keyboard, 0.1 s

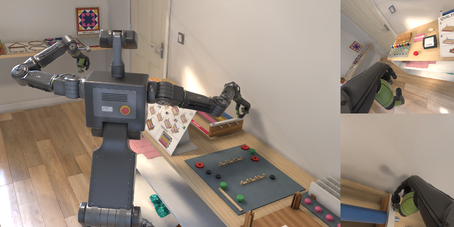R 504 933 1930, 0 100 -1, 97 0 24, 11, tips 9 28 124, 18 63 125, 7 45 69, -10 42 62, -21 40 56. L -465 689 1898, 1 100 0, -31 0 -95, 16, tips 17 -26 107, 17 -69 108, 6 -44 74, -10 -40 66, -22 -39 60. Base. Camera 1857, 3 44 90, 100 -6 0

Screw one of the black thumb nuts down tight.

R> x11 thumb 0 -5 1 index -1 4 1
